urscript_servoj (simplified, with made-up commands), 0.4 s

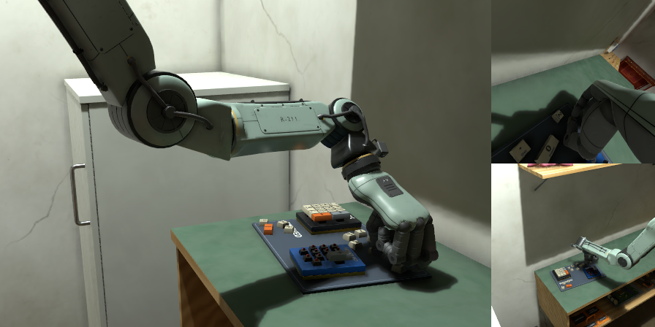R joints -7 23 64 -37 -85 89, 652 -56 10, 1 0 -100, 19 -98 0, 2, tips 23 39 128, 24 70 130, 8 51 81, -13 49 72. Torso joints 761. Camera 62 -713 394, 42 88 -23, 90 -44 -2
servoj([-0.1141, 0.4029, 1.1129, -0.6439, -1.4772, 1.5472])
rq_move(250)
set_thumb([0.023, 0.039, 0.128])
set_index([0.024, 0.070, 0.130])
set_middle([0.008, 0.051, 0.081])
set_ring([-0.013, 0.049, 0.072])
set_torso([0.761])

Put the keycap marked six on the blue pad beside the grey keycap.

servoj([-0.1071, 0.2951, 1.3565, -0.6104, -1.4456, 1.2695])
rq_move(255)
set_thumb([0.023, 0.043, 0.127])
set_index([0.025, 0.067, 0.129])
set_middle([0.008, 0.053, 0.078])
set_ring([-0.014, 0.050, 0.069])
